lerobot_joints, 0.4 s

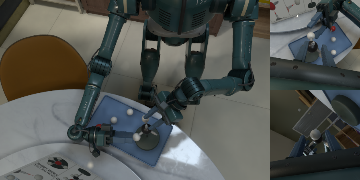R joints 49 18 -11 40 -75 100 31, 570 -160 122, -5 100 -8, -55 -10 -83, 54. L joints 54 7 -45 95 -130 79 -1, 522 -88 191, 34 -62 -71, -88 -48 0, 35. Torso joints 333. Base. Camera 787 -62 967, -45 -11 -89, -12 99 -6
{"right_j1.pos": 48.7, "right_j2.pos": 18.2, "right_j3.pos": -10.5, "right_j4.pos": 39.9, "right_j5.pos": -75.2, "right_j6.pos": 100.2, "right_j7.pos": 30.7, "right_grip.pos": 49, "left_j1.pos": 54.0, "left_j2.pos": 7.1, "left_j3.pos": -45.1, "left_j4.pos": 94.9, "left_j5.pos": -129.8, "left_j6.pos": 79.5, "left_j7.pos": -1.5, "left_grip.pos": 32, "t1.pos": 333.5, "forward.pos": 0.0, "left.pos": 0.0, "turn_left.pos": 0.0}

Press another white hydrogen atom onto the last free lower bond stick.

{"right_j1.pos": 46.8, "right_j2.pos": 22.3, "right_j3.pos": -10.7, "right_j4.pos": 55.0, "right_j5.pos": -82.2, "right_j6.pos": 99.0, "right_j7.pos": 30.5, "right_grip.pos": 55, "left_j1.pos": 49.2, "left_j2.pos": 7.6, "left_j3.pos": -47.5, "left_j4.pos": 111.6, "left_j5.pos": -135.0, "left_j6.pos": 86.5, "left_j7.pos": 9.8, "left_grip.pos": 44, "t1.pos": 333.0, "forward.pos": 0.1, "left.pos": 0.1, "turn_left.pos": 0.0}
